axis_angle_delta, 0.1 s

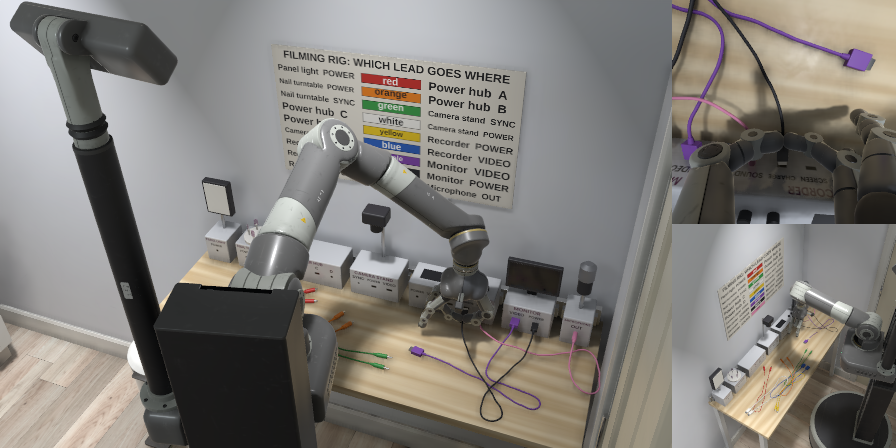R 512 -348 46, 3 -1 -100, 17 99 0, 0, tips 0 -12 158, 30 95 176, 0 8 161, -30 95 176. Base. Camera -809 -318 1312, 79 17 -59, 16 -99 -6

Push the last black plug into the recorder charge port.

position: 0.5 -0.1 -0.1; rotation: -0.10 -0.87 0.48 0.1; gripper: 0.0; thumb: 0.0 0.9 -0.5; index: 0.0 0.1 0.0; middle: 0.0 -1.4 -0.9; ring: 0.0 0.0 0.0
base: 0.0 0.0 0.0
